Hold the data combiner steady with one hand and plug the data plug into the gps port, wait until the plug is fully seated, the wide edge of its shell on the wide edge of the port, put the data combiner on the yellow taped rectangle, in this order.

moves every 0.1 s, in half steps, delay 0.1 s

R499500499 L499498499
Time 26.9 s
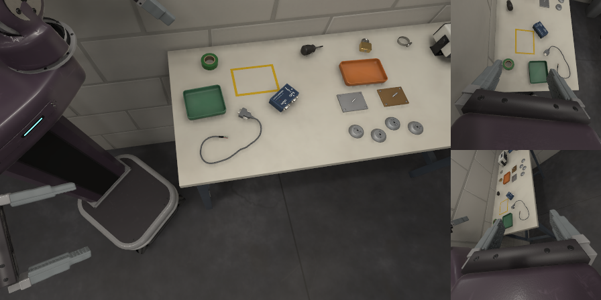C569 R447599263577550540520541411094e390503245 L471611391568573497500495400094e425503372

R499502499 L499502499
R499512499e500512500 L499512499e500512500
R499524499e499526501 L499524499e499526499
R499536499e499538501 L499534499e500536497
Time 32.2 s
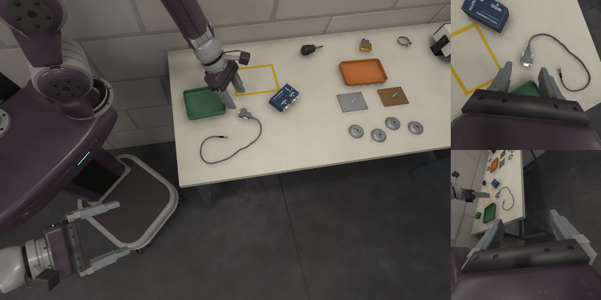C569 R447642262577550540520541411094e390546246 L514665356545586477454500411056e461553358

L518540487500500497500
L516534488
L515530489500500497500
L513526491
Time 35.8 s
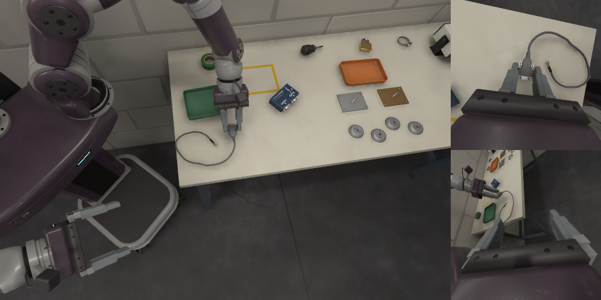C569 R447642262577550540520541411094e390546246 L508668332504586449400501493032e473558354

L483502475499538501500
L484500477500538500500
L482500478500536500500
L482500478499534499500
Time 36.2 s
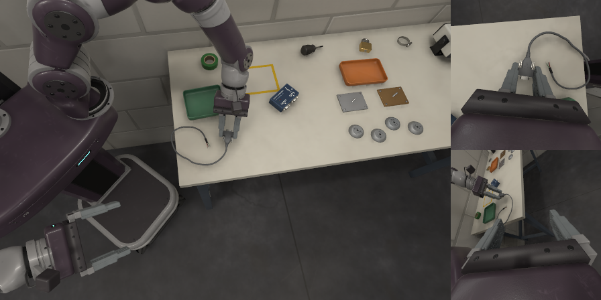C569 R447642262577550540520541411094e390546246 L505669327490586450402501521032e476560350

L485502481497530500500
L488506484499526501500
L492518488500518500500
L493528493500512500500
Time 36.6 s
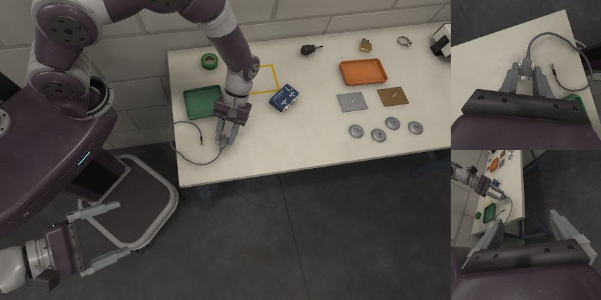C569 R447642262577550540520541411094e390546246 L503671324480586452408501539032e478563348

L494530497500506500500
L497528500501502499524
L497516500
hold
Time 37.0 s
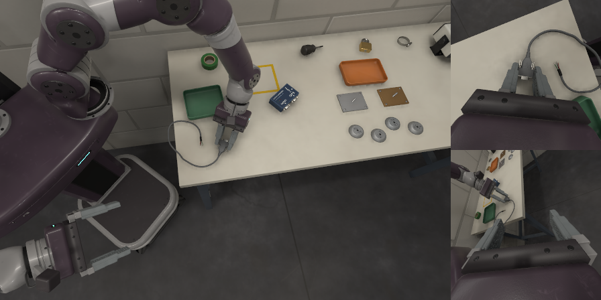C569 R447642262577550540520541411094e390546246 L503677324479586453409500541056e481568347

hold
hold
hold
L501478507
L506456516500498500530
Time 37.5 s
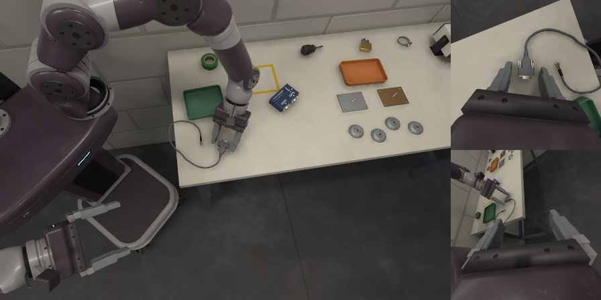C569 R447642262577550540520541411094e390546245 L503675324479586453409501541056e480566348

L513444520500490500500
L520446519501482499500
L526466514501474499500
L528486504503466497500
